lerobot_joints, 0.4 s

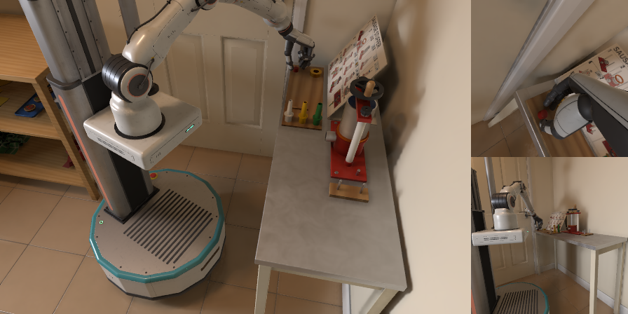R joints -79 54 67 -48 37 41, 278 773 780, 9 -6 -99, 58 81 0, 34, tips 21 38 177, 33 94 178, 9 94 178, -14 57 94, -30 55 84. Torso joints 457. Base. Camera 827 -538 1594, -40 58 -71, 83 56 -1
{"j1.pos": -78.6, "j2.pos": 53.9, "j3.pos": 67.4, "j4.pos": -47.9, "j5.pos": 36.7, "j6.pos": 41.2, "grip.pos": 25, "thumb_x.pos": 21.2, "thumb_y.pos": 38.5, "thumb_z.pos": 176.9, "index_x.pos": 33.3, "index_y.pos": 93.7, "index_z.pos": 178.1, "middle_x.pos": 9.1, "middle_y.pos": 94.0, "middle_z.pos": 178.2, "ring_x.pos": -13.9, "ring_y.pos": 57.3, "ring_z.pos": 93.7, "little_x.pos": -30.2, "little_y.pos": 55.3, "little_z.pos": 84.3, "t1.pos": 456.9, "forward.pos": 0.0, "left.pos": 0.0, "turn_left.pos": 0.0}

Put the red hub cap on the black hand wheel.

{"j1.pos": -78.6, "j2.pos": 54.3, "j3.pos": 67.8, "j4.pos": -48.8, "j5.pos": 35.8, "j6.pos": 42.8, "grip.pos": 24, "thumb_x.pos": 21.2, "thumb_y.pos": 40.5, "thumb_z.pos": 176.9, "index_x.pos": 33.3, "index_y.pos": 92.2, "index_z.pos": 178.1, "middle_x.pos": 9.1, "middle_y.pos": 92.1, "middle_z.pos": 178.3, "ring_x.pos": -13.9, "ring_y.pos": 57.3, "ring_z.pos": 93.6, "little_x.pos": -30.1, "little_y.pos": 55.5, "little_z.pos": 83.9, "t1.pos": 456.9, "forward.pos": 0.0, "left.pos": -0.1, "turn_left.pos": 0.0}
